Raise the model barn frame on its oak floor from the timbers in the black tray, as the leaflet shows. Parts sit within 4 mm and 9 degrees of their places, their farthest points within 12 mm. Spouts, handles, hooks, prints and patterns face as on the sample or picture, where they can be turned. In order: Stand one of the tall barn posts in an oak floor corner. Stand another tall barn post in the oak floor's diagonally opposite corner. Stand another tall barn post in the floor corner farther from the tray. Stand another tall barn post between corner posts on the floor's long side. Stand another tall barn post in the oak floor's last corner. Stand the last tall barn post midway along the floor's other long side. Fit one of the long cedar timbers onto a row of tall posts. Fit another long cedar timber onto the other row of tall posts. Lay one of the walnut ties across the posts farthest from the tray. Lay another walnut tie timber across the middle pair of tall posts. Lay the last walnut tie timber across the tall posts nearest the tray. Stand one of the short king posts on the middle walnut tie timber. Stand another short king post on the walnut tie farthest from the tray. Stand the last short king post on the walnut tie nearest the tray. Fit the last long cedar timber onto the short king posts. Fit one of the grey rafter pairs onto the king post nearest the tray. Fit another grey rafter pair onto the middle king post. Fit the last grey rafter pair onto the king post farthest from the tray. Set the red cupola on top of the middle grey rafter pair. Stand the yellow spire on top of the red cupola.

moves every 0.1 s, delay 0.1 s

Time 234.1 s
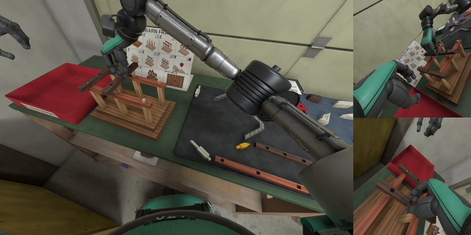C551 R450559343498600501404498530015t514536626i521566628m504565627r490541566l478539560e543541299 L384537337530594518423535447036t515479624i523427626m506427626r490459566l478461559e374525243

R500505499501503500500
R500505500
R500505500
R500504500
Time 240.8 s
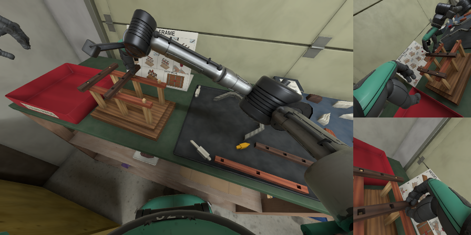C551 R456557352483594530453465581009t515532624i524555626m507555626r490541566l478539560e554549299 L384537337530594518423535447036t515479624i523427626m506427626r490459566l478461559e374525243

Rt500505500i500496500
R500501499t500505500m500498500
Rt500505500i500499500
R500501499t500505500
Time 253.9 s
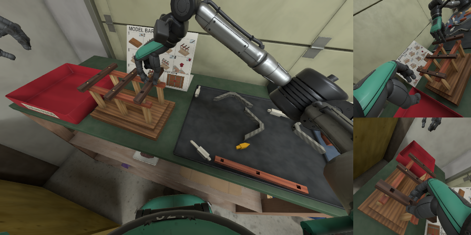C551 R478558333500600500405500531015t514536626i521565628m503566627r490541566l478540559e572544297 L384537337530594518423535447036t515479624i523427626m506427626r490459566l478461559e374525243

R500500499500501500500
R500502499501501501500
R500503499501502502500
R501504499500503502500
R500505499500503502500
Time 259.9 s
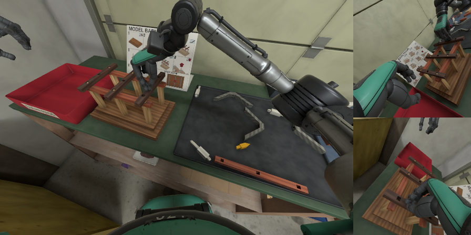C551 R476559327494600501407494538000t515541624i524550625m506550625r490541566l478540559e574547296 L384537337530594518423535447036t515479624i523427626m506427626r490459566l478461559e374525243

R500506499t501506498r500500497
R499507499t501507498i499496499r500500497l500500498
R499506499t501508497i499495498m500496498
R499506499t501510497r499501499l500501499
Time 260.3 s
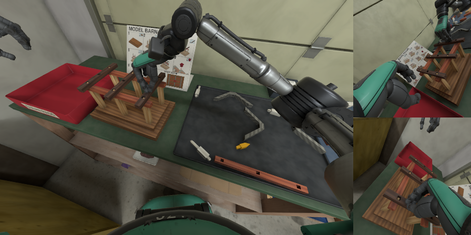C551 R476562327494600501408494538000t515542624i523550625m506550625r491541562l479540556e575548296 L384537337530594518423535447036t515479624i523427626m506427626r490459566l478461559e374525243

R500506499t501511496i499495498m499495498
R500508499t501509497i498493498m499495498
R500510499t501506498i499495499m500496499
R500512500r500500501l500499501
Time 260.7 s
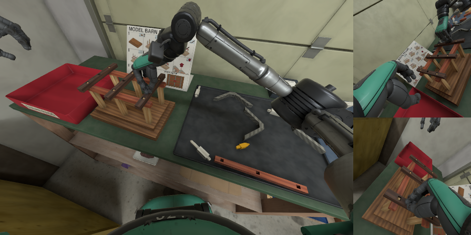C551 R475562327493600502408493538000t514542624i524549625m506549625r490541561l479541555e575549296 L384537337530594519423535447036t515479624i523427626m506427626r490459566l478461559e374525243

R501514500
R501516500t501508497m500497499
R501518500t501510496i498496498m499496499
R501520500t501511496
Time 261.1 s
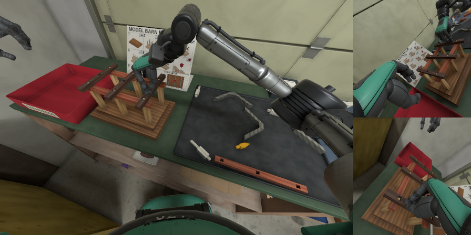C551 R475563327493600502408493537000t515541624i524547625m506548624r490541562l478540556e575550296 L384537337530594519423535447036t515479624i523427626m506427626r490459566l478461559e374525244

R501523501t501512496i498495498r500500499l501500499
R501501502499500499500t502513495m500495498
Rt502515495i498495498
Ri498497498m500495498r500500499l500501499
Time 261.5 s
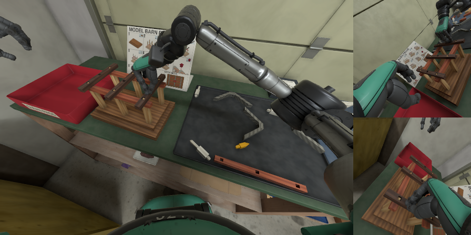C551 R475563327494600502407493537000t514541624i523546624m506548624r490541561l479540555e574550296 L384537337530594519423535447036t515479624i523427626m506427626r490459566l478461559e374525244

R501501500499500500500t502516494i498494497m499494497
Rt502517493i498492497m499493497r500501499
R500502500t502518493r500501499l500500499 L500500500
R500498500499500499500t502514494i498494497m499495497
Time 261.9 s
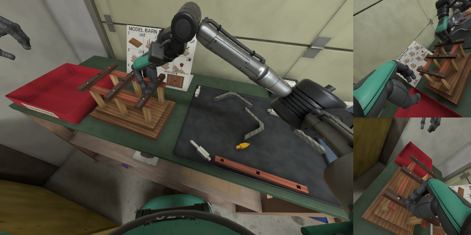C551 R475562327494600502407493537000t515542624i523548625m506548624r490541560l478541554e575549296 L384537337530594519423535447036t515479624i523427626m506427626r490459566l478461559e374525243

R501492499t501500498i501506500m500507500r500500502l500500502
R503484501t500484501i501518501m500518501r500498504l501499504
R508476505t500479502i501522501m500522501r500499503l500500503
R517477515t500481501i500514500m500518501r500500502l500500502
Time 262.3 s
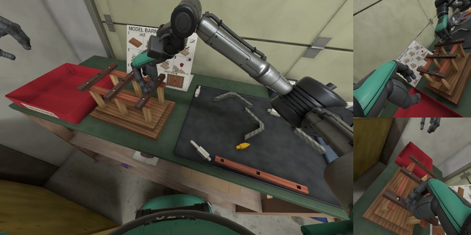C551 R476560326495600501407495537000t515540623i524553625m506554624r490541562l478540556e574548296 L384537337530594518423535447036t515479624i523427626m506427626r490459566l478461559e374525243

R529485527500500499500i499510500r500500502l500500502
R537495537499499498500
R540501540t500499500r500500502
R539505539r500500502
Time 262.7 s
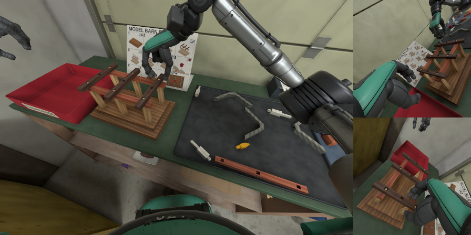C551 R486553336496600500407496537035t515522624i524571625m506572625r490541564l478540559e577545296 L384537337530594519423535447036t515479624i523427626m506427626r490459566l478461559e374525243

R539507538500500499500l501499501
R539507538500499498500
R539508539
R538510539e503493500
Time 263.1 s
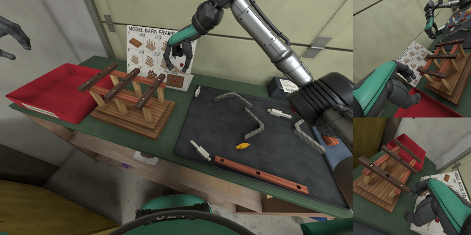C551 R502556352497600500407497536036t515521624i524572626m506572625r490540566l479539560e581545294 L384537337530594518423535447036t515479624i523427626m506427626r490459566l478461559e374525243

R538513538500500498500e499493501
R535520534
R530531529500499498500
R525542524
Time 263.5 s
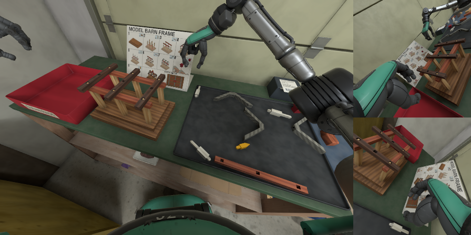C551 R518561367499600499407499536036t515521624i524572626m506572625r490540566l479539560e580543295 L384537337530594519423535447036t515479624i523427626m506427626r490459566l478461559e374525243

R520547520
R516550516
R513552513
R510547510
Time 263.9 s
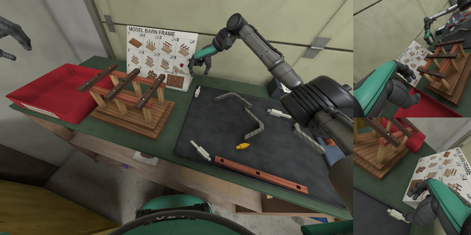C551 R527580376500600499406500535036t515521624i524572626m506572625r490540566l479539560e578548295 L384537337530594518423535447036t515479624i523427626m506427626r490459566l478461559e374525243

R507537507
R504523504
R501510501
hold
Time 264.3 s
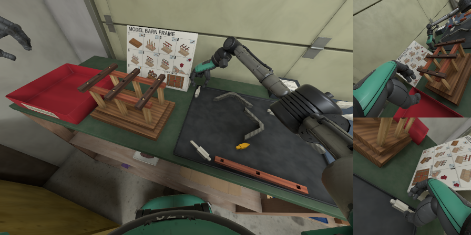C551 R530596379500600499406500535036t515521624i524572626m506572625r490540566l479539560e575553294 L384537337530594518423535447036t515479624i523427626m506427626r490459566l478461559e374525243

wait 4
R500499500
hold
hold
hold
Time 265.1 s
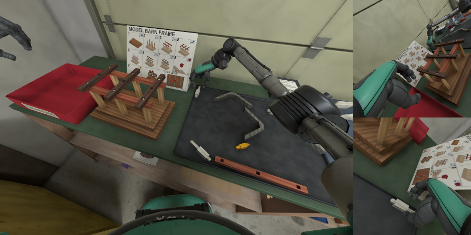C551 R530596379500600499406500535036t515521624i524572626m506572625r490540566l479539560e575553294 L384537337530594518423535447036t515479624i523427626m506427626r490459566l478461559e374525243

R500505500501499500500t500502500i500498500m500499500r500500499
R500511499t500507499i500496499m500497499r500500498l500501498
R500516499t500502500i500498500m500499500r500500499l500500499
R500517500501500500500t500499500i500501500r500500501
R500514500r500500501l500500501
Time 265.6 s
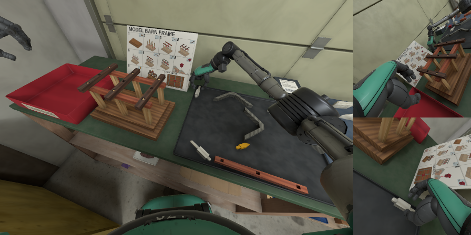C551 R530600379500600500406500534029t515525624i524569625m506570625r490540565l479539559e575554294 L384537337530594518423535447036t515479624i523427626m506427626r490459566l478461559e374525243

R501510499
R506505497e507500498
R512502496
R515499495
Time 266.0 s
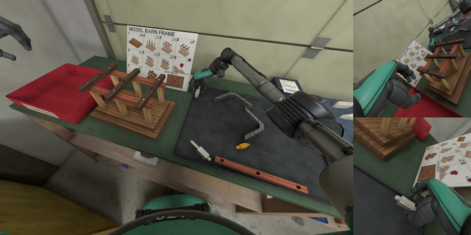C551 R531605379500600501406500534034t515522624i524571625m506571625r490540566l479539560e575556293 L384537337530594518423535447036t515479624i523427626m506427626r490459566l478461559e374525243

R515501495
R508503497
R502505499
hold
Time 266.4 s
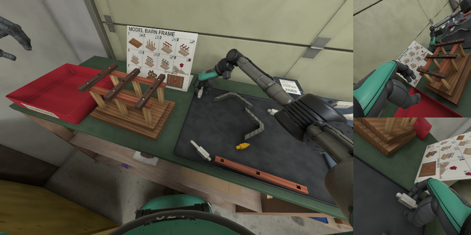C551 R536605377500600501406500534034t515522624i524571625m506571625r490540566l479539560e580557291 L384537337530594518423535447036t515479624i523427626m506427626r490459566l478461559e374525243

R499502500
hold
hold
Rt501506500i497494500m498493500
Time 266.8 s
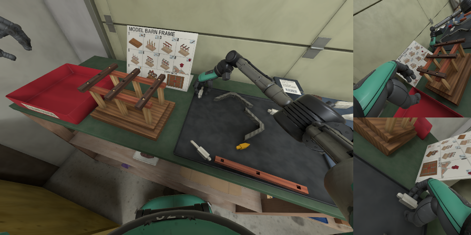C551 R536606377500600501406500534034t515522624i524571625m506571625r490540566l479539560e579557291 L384537337530594518423535447036t515479624i523427626m506427626r490459566l478461559e374525243

Rt500511501i498495500m498494501
Rt500511501i498495501m498494501
Rt501512500i500494500m499493500
hold
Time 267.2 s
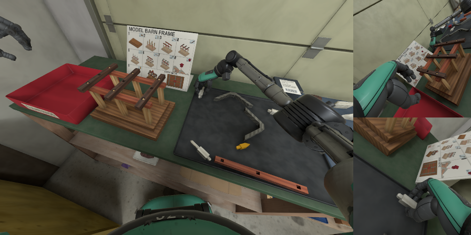C551 R536606377500600501406500534019t515532625i521566626m504565626r490540566l479539560e579557291 L384537337530594518423535447036t515479624i523427626m506427626r490459566l478461559e374525243

Rt501513498i500493500m500492498
Rt501520495m501490496
Rt501523493m501489495
Rt500524493i499494499m501488495
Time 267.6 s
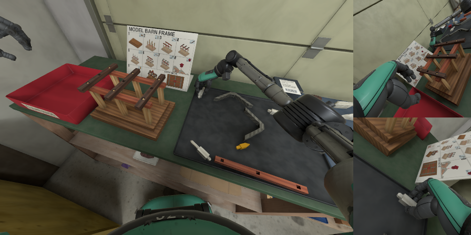C551 R536606377500600501406500534015t516534626i522565628m504563627r490540566l479539560e579557291 L384537337530594518423535447036t515479624i523427626m506427626r490459566l478461559e374525243

hold
Rt498522493m501488495
hold
R500499500
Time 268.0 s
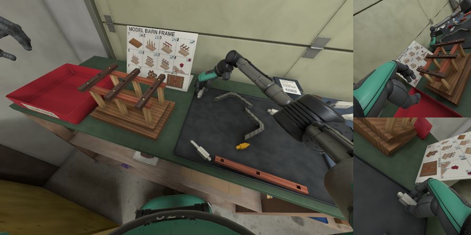C551 R536606377500600501406500534015t516536626i521566628m504563627r490540566l479539560e579557291 L384537337530594518423535447036t515479624i523427626m506427626r490459566l478461559e374525243

R500494500
R500487500
R500477500
R500470500
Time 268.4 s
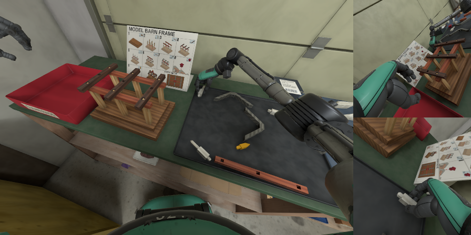C551 R536603377500600501406500534015t516536626i521566628m504564627r490540566l479539560e580556291 L384537337530594518423535447036t515479624i523427626m506427626r490459566l478461559e374525243

R496463498502500500500
R493458496503499499500
R488451494505499497500
R484447493507499496500e509482501
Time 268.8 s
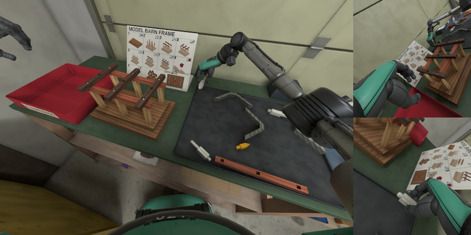C551 R534587377501600504406500534015t516536626i521566628m504564627r490540566l479539560e582552292 L384537337530594518423535447036t515479624i523427626m506427626r490459566l478461559e374525243

R479446490509499496500
R475448488511499495500
R469452485514499494500
R464458482517499492500
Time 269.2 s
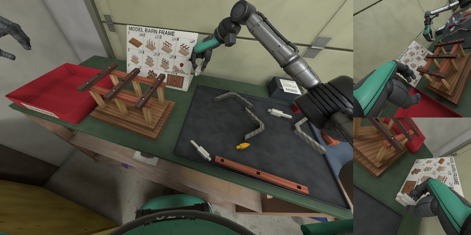C551 R525565373508598518405502533015t516536626i521566628m504564627r490540566l479539560e585545292 L384537337530594518423535447036t515479624i523427626m506427626r490459566l478461559e374525243

R457465479519499491500
R452472478521498491500
R449478477523498490500
R448483475524498489500
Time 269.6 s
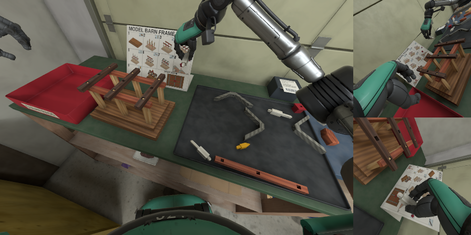C551 R508552366520587545405505532015t516536626i521566628m504564627r490540566l479539560e584541294 L384537337530594518423535447036t515479624i523427626m506427626r490459566l478461559e374525243

R447487475525498489500e476490510
R447491475525498489500
R446495475525498489500
R446498475526498489500
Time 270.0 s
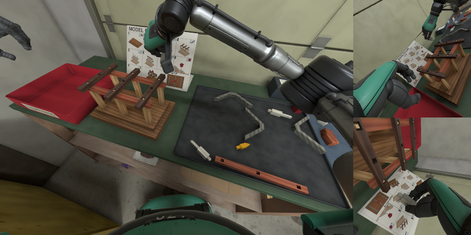C551 R486546357530562572406509532015t516536626i521566628m504564627r490540566l479539560e574537298 L384537337530594518423535447036t515479624i523427626m506427626r490459566l478461559e374525243

R446503475526498489500
R446507476526498488500
R447513477525498488500e446497500
R450517478524498489500e449499497
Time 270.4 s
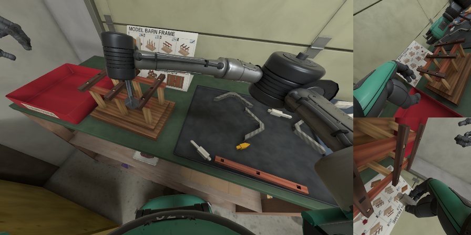C551 R464547348536527589407513533015t516536626i521566628m504564627r490540566l479539560e555536301 L384537337530594518423535447036t515479624i523427626m506427626r490459566l478461559e374525243

R461518482519498492500
R473517488514498494500e471512494
R486509495e486509496
R496504498e495505498
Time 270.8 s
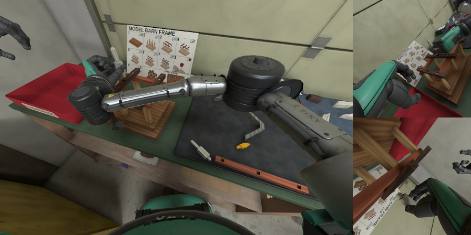C551 R449552342536501593408515535015t516536626i521566628m504564627r490540566l479539560e538538299 L384537337530594518423535447036t515479624i523427626m506427626r490459566l478461559e374525243

R501501499500500500500
R501500500
hold
R500500500500500501500
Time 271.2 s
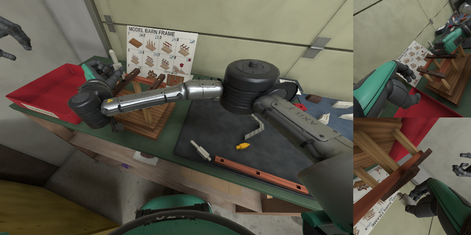C551 R449553342535500593408515535015t516536626i521566628m504564627r490540566l479539560e536539299 L384537337530594518423535447036t515479624i523427626m506427626r490459566l478461559e374525243

R501501500500499502500e502509500
R501502500499499502500e504514499
R502504500499499502500e504514499
R501503500
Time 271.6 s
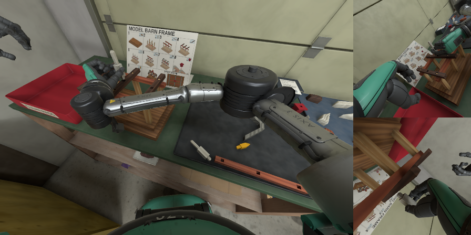C551 R449554342535502594407514534015t516536626i521566628m504564627r490540566l479539560e537542298 L384537337530594518423535447036t515479624i523427626m506427626r490459566l478461559e374525243

R500505500500500501500
R500504500
R500505500
R500504500
